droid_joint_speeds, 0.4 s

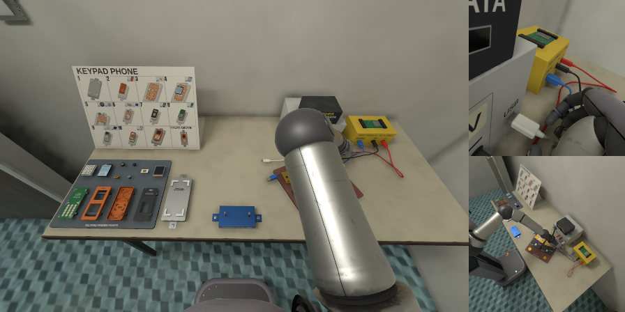R joints 109 -13 -40 87 23 -3 85, 592 -382 32, 50 0 -86, -1 -100 0, 18, tips 14 16 91, 14 57 92, 5 36 63, -8 34 55. Torso joints 741. Base. Camera 126 -1 587, 61 0 -79, 0 -100 0

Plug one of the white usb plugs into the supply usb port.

[0.00, 0.00, 0.00, 0.00, 0.00, 0.00, 0.00, 0.85, -0.001, 0.009, 0.000, 0.000, -0.006, 0.000, 0.000, 0.000, 0.000, 0.000, 0.000, 0.000, 0.000, 0.000, 0.000, 0.000]
